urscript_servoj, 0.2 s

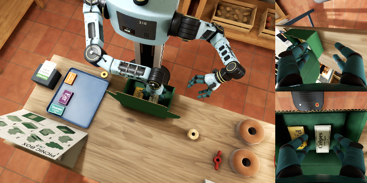R joints 76 -17 -86 76 75 -94 1, 337 177 947, 0 0 -100, -1 100 0, 65, tips 18 -41 131, 19 41 131, -19 41 131, -19 -41 131. L joints -45 24 64 131 98 -101 -107, 247 377 969, 35 -57 -74, 25 82 -51, 67, tips 19 42 131, 19 -42 131, -19 -42 131, -19 42 131. Torso joints 720. Base. Camera 692 250 1960, -31 -15 -94, -35 94 -3
servoj([1.3317, -0.2902, -1.4949, 1.3288, 1.3137, -1.6463, 0.0148]) # right
rq_move(106) # right
set_thumb([0.018, -0.041, 0.131]) # right
set_index([0.019, 0.041, 0.131]) # right
set_middle([-0.019, 0.041, 0.131]) # right
set_ring([-0.019, -0.041, 0.131]) # right
servoj([-0.7790, 0.4234, 1.1158, 2.2927, 1.7099, -1.7565, -1.8727]) # left
rq_move(101) # left
set_thumb([0.019, 0.042, 0.131]) # left
set_index([0.019, -0.042, 0.131]) # left
set_middle([-0.019, -0.042, 0.131]) # left
set_ring([-0.019, 0.042, 0.131]) # left
set_torso([0.720])
set_base([0.000, 0.000, 0.0000])

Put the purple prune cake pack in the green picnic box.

servoj([1.3808, -0.0782, -1.4320, 1.5915, 1.3853, -1.7190, 0.0670]) # right
rq_move(105) # right
servoj([-0.7792, 0.4231, 1.1147, 2.2962, 1.7082, -1.7554, -1.8698]) # left
rq_move(100) # left
set_middle([-0.019, -0.043, 0.131]) # left
set_ring([-0.019, 0.041, 0.131]) # left
set_base([0.000, 0.000, 0.0001])
